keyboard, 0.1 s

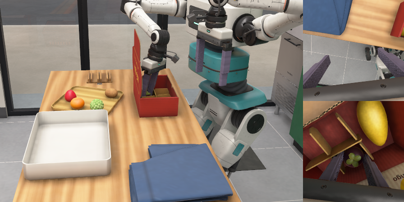R -7 651 1491, -20 98 -2, -48 -12 -87, 52. L 209 443 1198, 0 100 0, -44 0 90, 128. Base. Camera 691, 1 41 91, 100 -3 0

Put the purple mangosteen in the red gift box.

R> z6
